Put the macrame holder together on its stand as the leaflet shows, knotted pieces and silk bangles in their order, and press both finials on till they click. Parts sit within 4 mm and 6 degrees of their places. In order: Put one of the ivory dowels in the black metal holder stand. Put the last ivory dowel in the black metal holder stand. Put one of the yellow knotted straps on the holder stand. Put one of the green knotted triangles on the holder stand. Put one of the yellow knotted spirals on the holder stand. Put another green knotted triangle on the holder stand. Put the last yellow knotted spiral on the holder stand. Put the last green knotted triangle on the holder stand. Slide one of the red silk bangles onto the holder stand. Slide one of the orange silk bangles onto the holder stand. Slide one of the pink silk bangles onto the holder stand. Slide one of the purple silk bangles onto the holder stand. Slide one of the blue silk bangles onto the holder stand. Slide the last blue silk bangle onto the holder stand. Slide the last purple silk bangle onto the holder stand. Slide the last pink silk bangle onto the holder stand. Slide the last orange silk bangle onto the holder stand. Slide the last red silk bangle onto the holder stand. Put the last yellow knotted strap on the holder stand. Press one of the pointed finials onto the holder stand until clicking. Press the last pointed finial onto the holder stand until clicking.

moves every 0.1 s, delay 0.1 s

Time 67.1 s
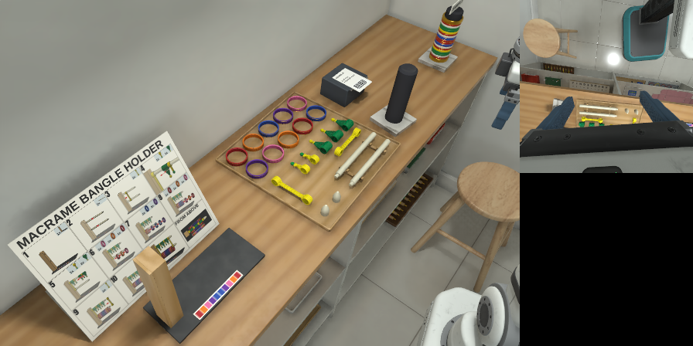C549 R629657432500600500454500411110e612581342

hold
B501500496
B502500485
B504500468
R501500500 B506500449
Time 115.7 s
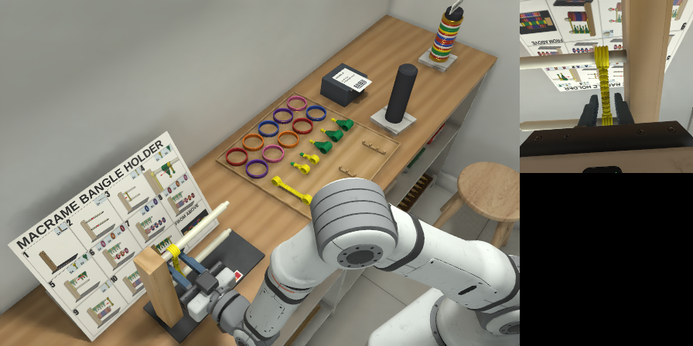C549 R452704368425499566434500425022e528617331

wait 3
R505500497
R512501494
R519503496
R521505502
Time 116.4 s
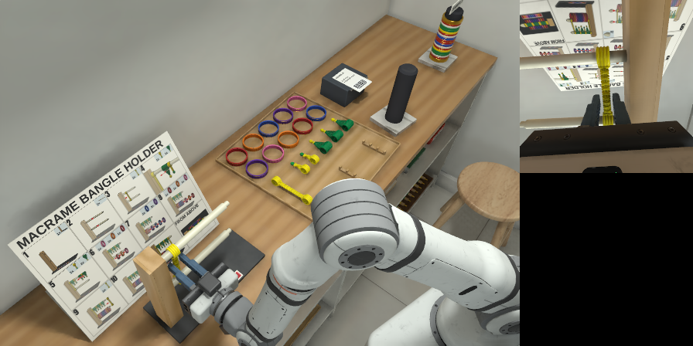C549 R455705366425499566434500425020e528617330

R514507512501499500500
R504507520
R495505520
R490502514
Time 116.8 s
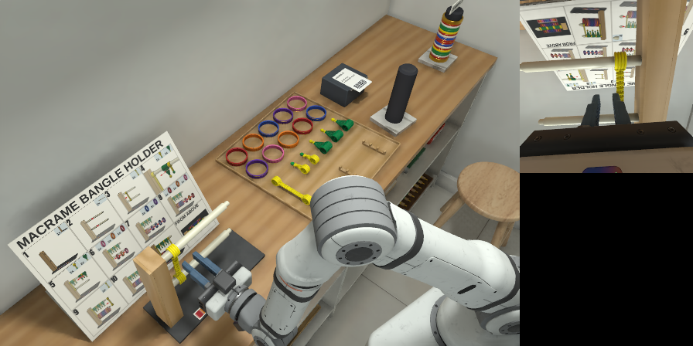C549 R460707370424499565435501424020e528617333

R490500505
R493500497
R493500491
R491499489
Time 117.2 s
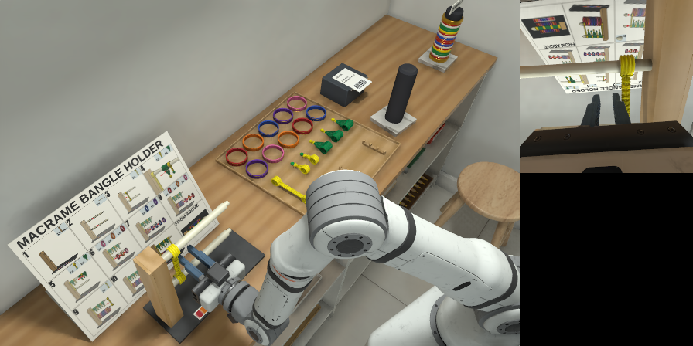C549 R457708373424499565435500424020e527619336

R491499490500500499500
R493499492
R496500495
R498500497
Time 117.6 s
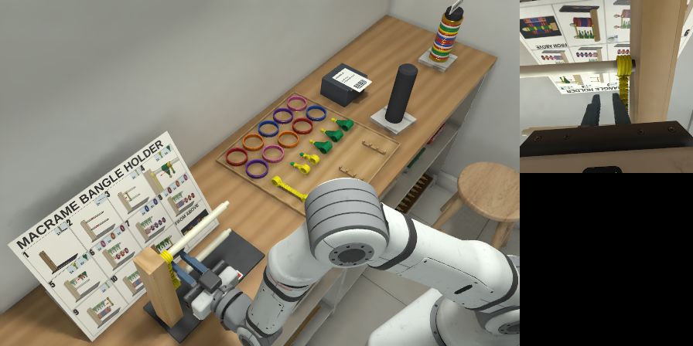C549 R453707369424499566434501424020e526619333

hold
hold
hold
R508500496
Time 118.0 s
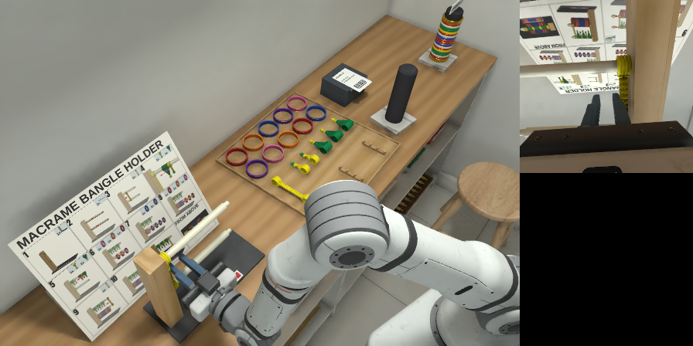C549 R453707369424500565435501424020e526619332

R518501492
R528502491500499495500
R532503496500498490500
R530504504500497485500
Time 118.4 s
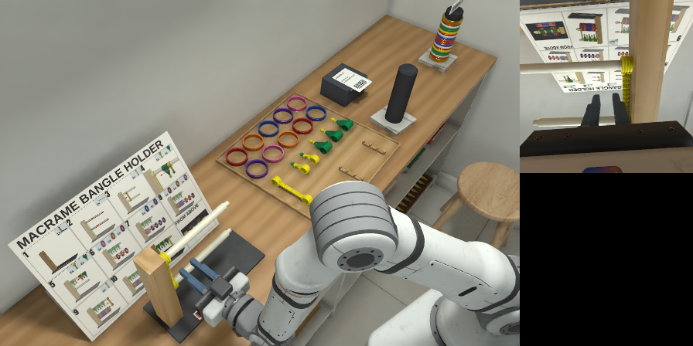C549 R461708366424503565436504424020e528617330

R526506511500496483500
R523507515499496482500
R524508518499497482500
R524507520500497482500
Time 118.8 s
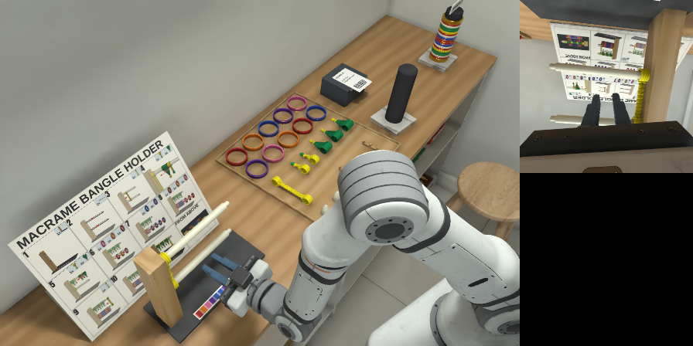C549 R472711370423522560443518420020e536608335

R525508523500496482500
R525508525500496482500
R525508527500496482540
R524508529500496482540
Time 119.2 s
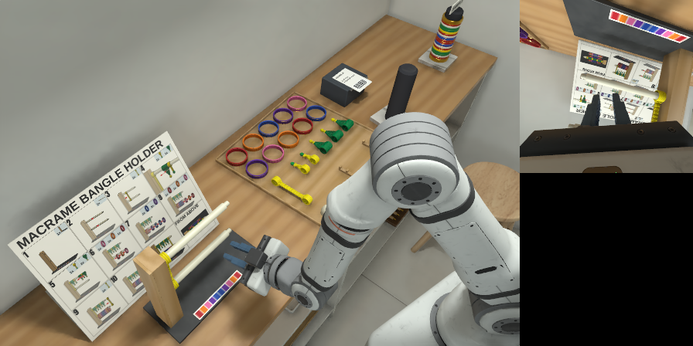C549 R481714379428539557452530418020e546600343

R524508532500496482540
R523508535500496482540
R522508536500495482540
R521508539500495483540
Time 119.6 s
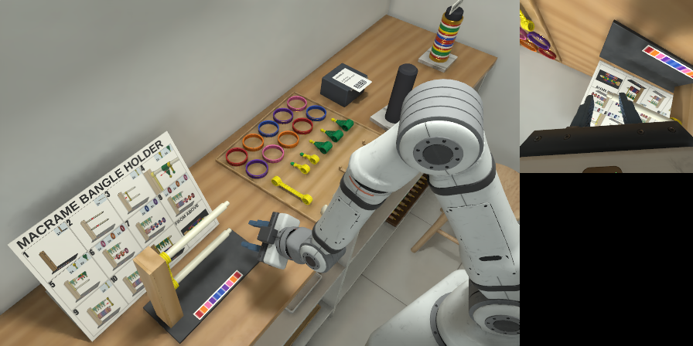C549 R492718394438559552469542415046e555595353

R522508541499494483538
R522508543499494483500
R522507545499494483500
R522508546499493483500
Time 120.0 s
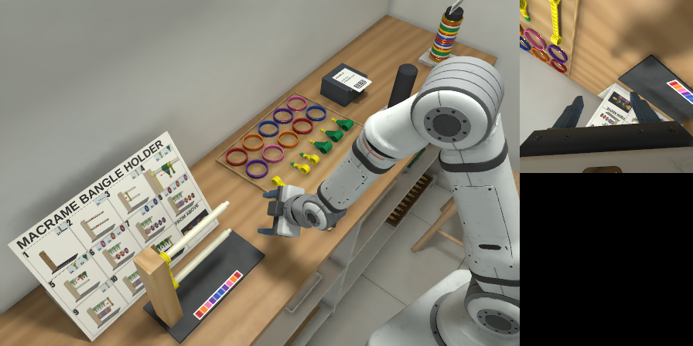C549 R502721411450574546488546412082e563593362

R523508548499492483500
R524508549498491484500
R524508550498491485500
R524508550497491486500
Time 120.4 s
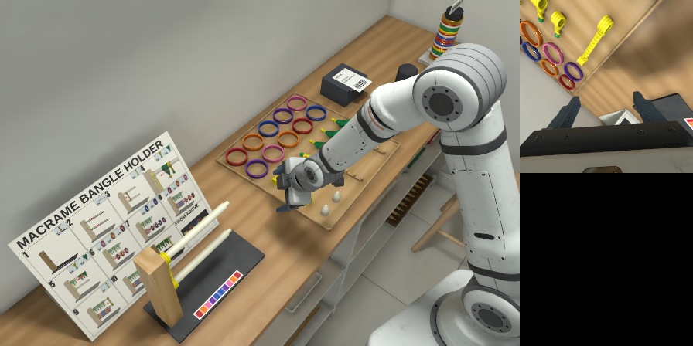C549 R511725431464585538510544411088e567595373

R525508550497490487500
R526509550496489488500
R526509550496489489500
R525509549496488489500
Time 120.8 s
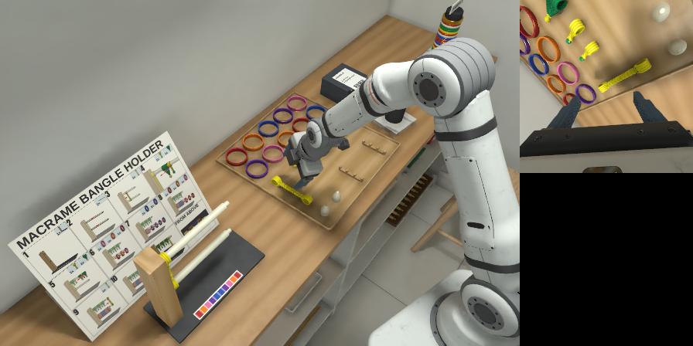C549 R522728452475593528531535412088e570601386

R526509548495488489500
R526510548495487490500
R526511547494487491500
R524512545494486491500
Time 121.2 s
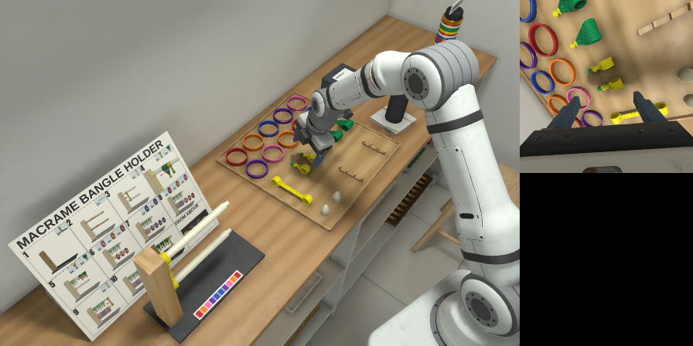C549 R533732472485597517552522417088e573610400

R524512542494486491500
R522513537494486491500
R519513531494487492500
R513512522495489494500
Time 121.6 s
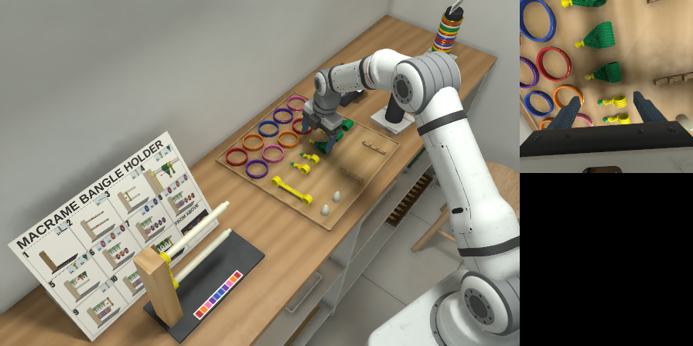C549 R542738489496600505570507429088e574624413

R508508514496493496500
R504504506498496498500
hold
hold
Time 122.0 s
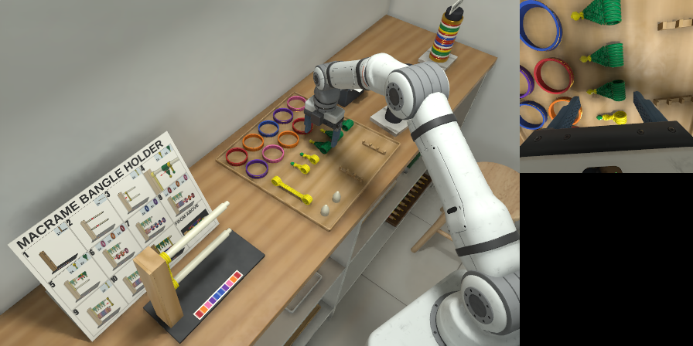C549 R546741494500600499576499436088e575634420

hold
R500499500
hold
hold
R500499500
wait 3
R500507500500499500500
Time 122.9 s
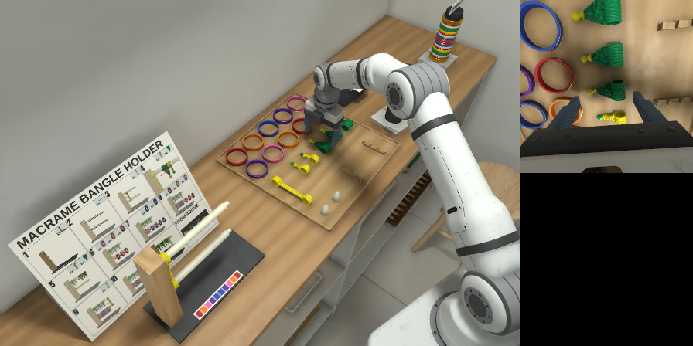C549 R546740494500600500576500435088e575634420

R499515501500497500500
R499521501
R500522501
R500516500501499500500
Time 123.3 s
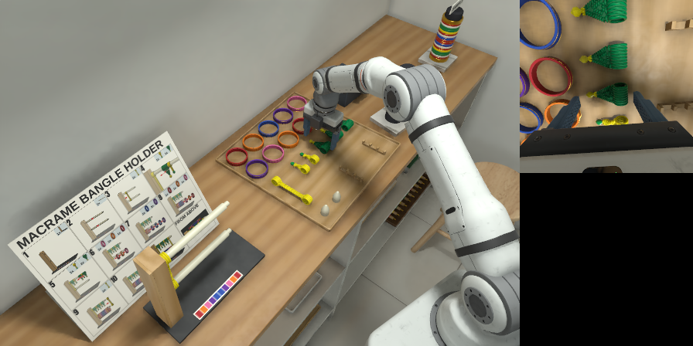C549 R545746494500600500578500437088e574637421

R500509500
hold
hold
R501499500500500500460
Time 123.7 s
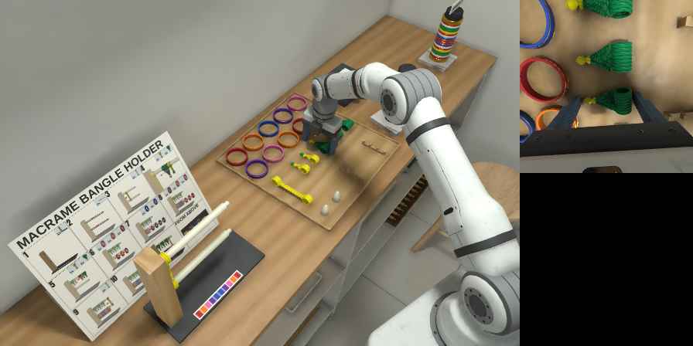C549 R545750494500600500579500438088e573640422

R501499499500500500460
R500500499500500500460
R500500500500500500460
R500500500500500500490
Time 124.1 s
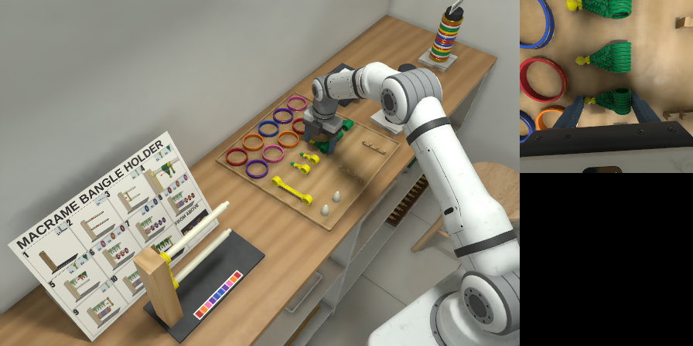C549 R545750494500600500579500438076e573640422

R500500500500500500490
R500499500500500500490
R500496500
R500491500
R500485500
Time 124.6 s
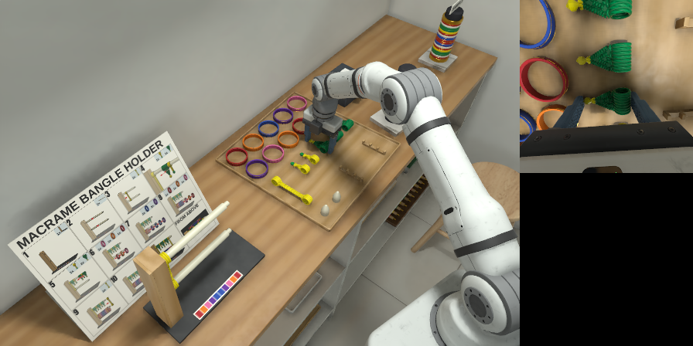C549 R545749494500600500579500438075e573639422

R500482500
R500483500
R500487499
R500493499
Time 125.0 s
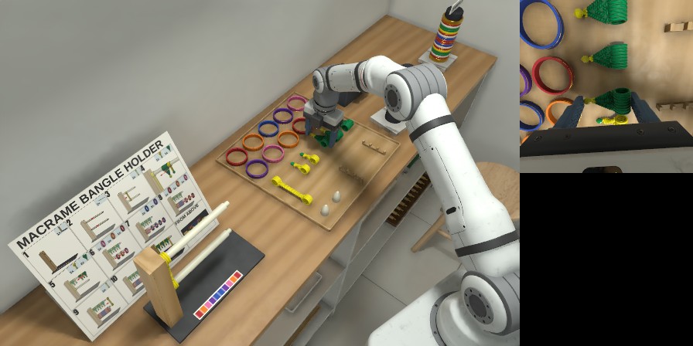C549 R545743494500600500579500438075e574636420

hold
hold
hold
R499498498501498499500
R498496496503495496500
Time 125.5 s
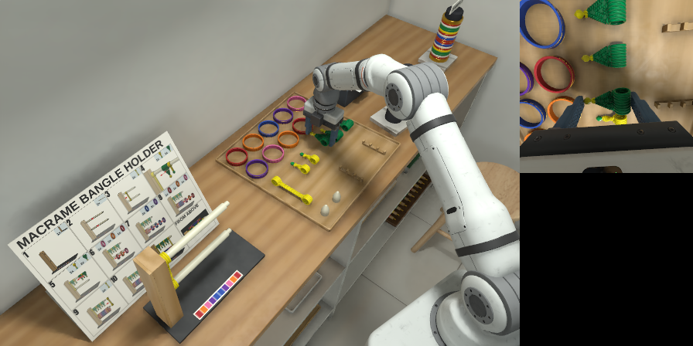C549 R545742494500600500579500438075e574635420

R496492492505491493500
R494490489506488490500
R492489487507486489500
R491489485507486489500
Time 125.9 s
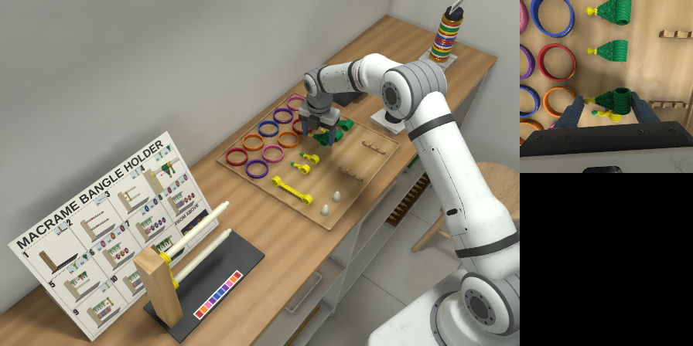C549 R543738491511599509586495450075e571630416

R491488485508486489500
R491488484508486489500
R490488484507485490500
R490489483507485490500
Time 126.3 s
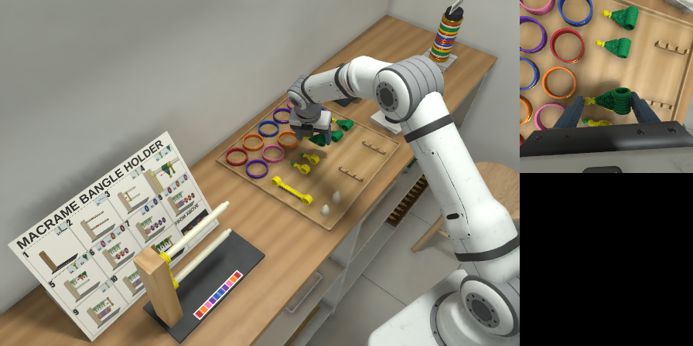C549 R539734484523595523593485468075e565623408

R490489483507485490500
R489488482508485490500
R489488482508485490500
R489489481507485490500
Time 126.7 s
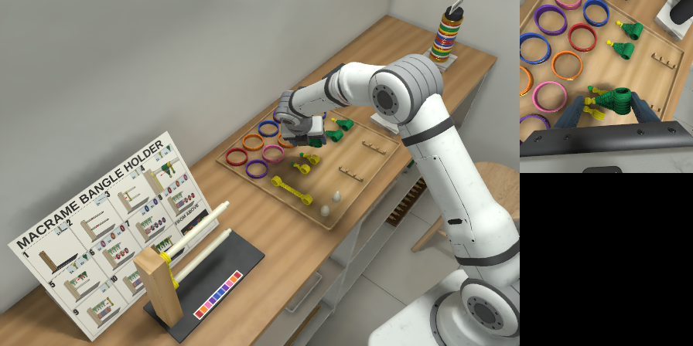C549 R535729477529587539596474487075e560617399

R489488481507485491500
R489488481507485491500
R489488481507484491500
R488489481507484491500
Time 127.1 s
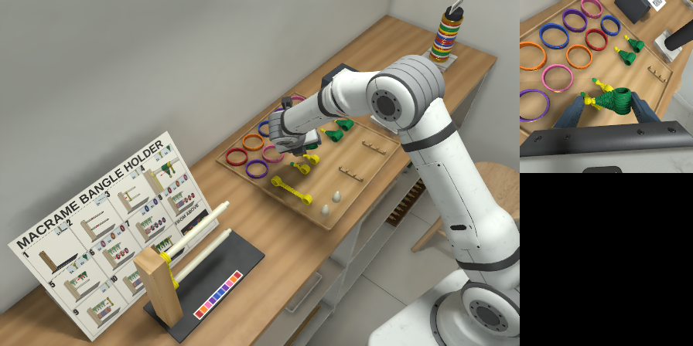C549 R530724469530578554592461505075e557612391

R488489480508484492500
R488489480508484492500
R488489480507484492500
R488489480507485492500
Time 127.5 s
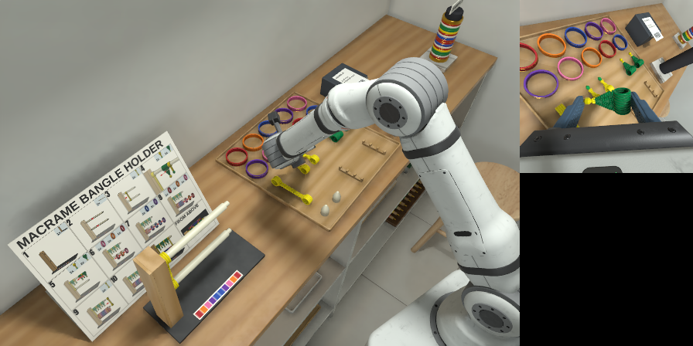C549 R525719461525568569583449521075e555607383

R488489479508484492500
R488489479508484492500
R487490479508484493500
R487490479508484493500
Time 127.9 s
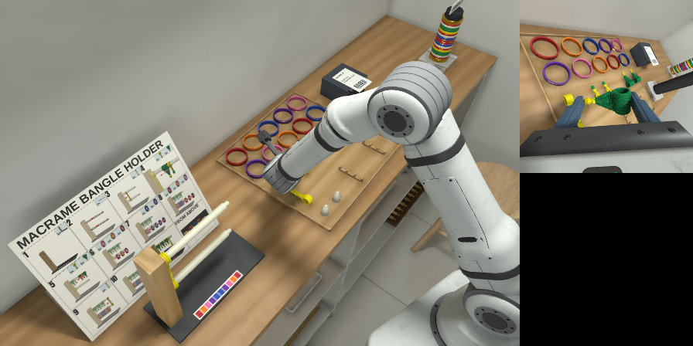C549 R519715452515557581571437532075e553604375

R487491479508484493500
R487491479508484493500
R487491479508483494500
R487491478508483494500
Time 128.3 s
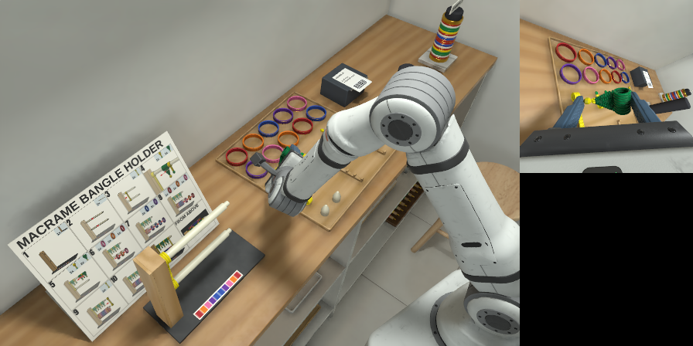C549 R514711443500547588555426539075e552602369

R486492478508484494500
R486492478508484494500
R486492478508483494500
R485492478509483494500
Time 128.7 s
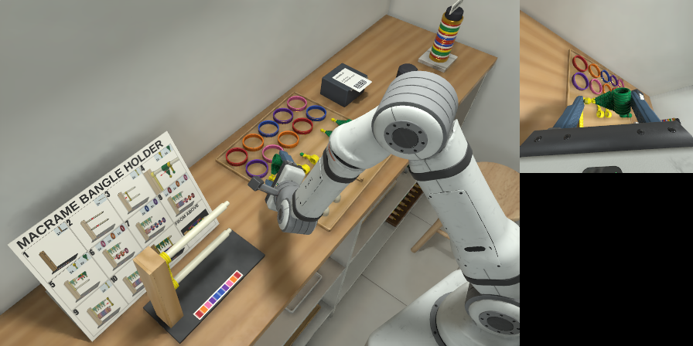C549 R508707434482537591538417541075e552600364

R485493478509484494500
R484495477509484494500
R484495477509483494500
R483495477509483494500
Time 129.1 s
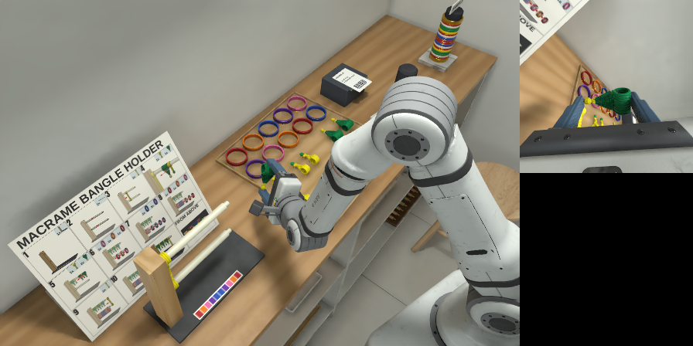C549 R501705425463528589521409537075e551600361

R483495478508483494500
R483495478509484495500
R483495478509483495500
R482496478509483495500
